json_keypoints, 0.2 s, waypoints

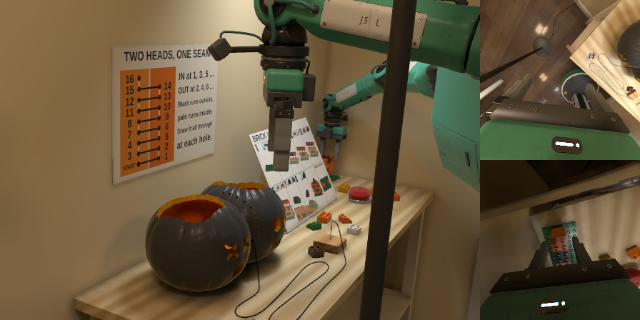R 242 -968 846, 0 0 -100, -82 57 0, 49. L 566 417 1164, 0 0 -100, 0 -100 0, 110. Base. Camera 636 1219 1345, -2 -97 -24, -100 1 5
{"right": {"points": [241.9, -968.3, 966.2, 270.3, -988.3, 846.2, 213.3, -948.5, 846.2]}, "left": {"points": [566.8, 416.8, 1284.0, 566.5, 351.8, 1164.0, 566.4, 481.8, 1164.0]}, "base": [0.0, 0.0, 0.000]}

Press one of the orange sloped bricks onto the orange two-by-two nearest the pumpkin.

{"right": {"points": [238.8, -959.8, 990.5, 267.6, -979.2, 870.5, 210.4, -939.8, 870.5]}, "left": {"points": [566.4, 417.7, 1283.8, 566.3, 352.6, 1163.9, 566.3, 482.6, 1163.7]}, "base": [0.0, 0.3, 0.001]}
